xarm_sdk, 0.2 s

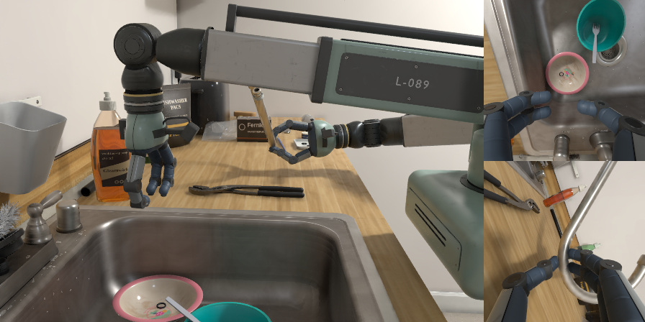R 475 524 989, -17 98 -9, 29 13 95, 9, tips 0 -14 144, 12 12 146, -12 12 146. L 75 720 977, 4 -1 -100, -99 16 -4, 33, tips 0 25 130, 12 -25 131, -12 -25 131. Camera -615 523 1227, 97 7 -25, 7 -100 1
right.set_servo_cartesian([475.3, 523.8, 989.3, 95.3, -17.7, -172.0])
right.set_gripper_position(60)
right.move_thumb(0.0, -14.3, 144.2)
right.move_index(11.5, 12.0, 145.6)
right.move_middle(-11.5, 11.5, 145.7)
left.set_servo_cartesian([75.3, 719.7, 977.3, -177.5, -0.4, -99.0])
left.set_gripper_position(224)
left.move_thumb(0.0, 25.2, 129.7)
left.move_index(11.5, -24.9, 130.9)
left.move_middle(-11.5, -25.3, 131.1)

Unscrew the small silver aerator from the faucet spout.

right.set_servo_cartesian([475.5, 523.9, 989.5, 95.2, -17.6, -172.0])
right.set_gripper_position(0)
right.move_thumb(0.0, 15.1, 127.9)
right.move_index(11.5, -16.5, 128.1)
right.move_middle(-11.5, -14.3, 130.9)
left.set_servo_cartesian([98.9, 715.5, 1033.9, -174.7, 0.9, -106.0])
left.set_gripper_position(223)
left.move_thumb(0.0, 25.1, 129.7)
left.move_index(11.5, -25.2, 131.3)
left.move_middle(-11.5, -25.7, 131.6)
